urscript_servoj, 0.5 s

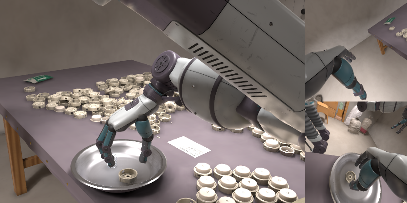R joints -28 32 39 126 83 -76 -72, 246 -455 767, 1 0 -100, 50 87 0, 62, tips 22 18 153, 30 99 155, 6 100 155. L joints 64 8 -37 99 8 -97 38, 775 -37 947, 0 0 -100, -100 0 0, 119, tips 21 14 152, 30 -130 154, 6 -130 154. Torso joints 480. Camera -332 -60 1176, 73 -60 -34, -63 -78 2
servoj([-0.4901, 0.5599, 0.6817, 2.1955, 1.4563, -1.3256, -1.2566]) # right
rq_move(123) # right
set_thumb([0.022, 0.018, 0.153]) # right
set_index([0.030, 0.099, 0.155]) # right
set_middle([0.006, 0.100, 0.155]) # right
servoj([1.1091, 0.1354, -0.6522, 1.7316, 0.1471, -1.6980, 0.6695]) # left
rq_move(0) # left
set_thumb([0.021, 0.014, 0.152]) # left
set_index([0.030, -0.130, 0.154]) # left
set_middle([0.006, -0.130, 0.154]) # left
set_torso([0.480])

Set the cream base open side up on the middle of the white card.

servoj([-0.4701, 0.5334, 0.6277, 2.1439, 1.4191, -1.2994, -1.3098]) # right
rq_move(126) # right
set_thumb([0.022, 0.017, 0.153]) # right
set_index([0.030, 0.098, 0.154]) # right
set_middle([0.006, 0.097, 0.154]) # right
servoj([1.1094, 0.1355, -0.6524, 1.7325, 0.1468, -1.6986, 0.6695]) # left
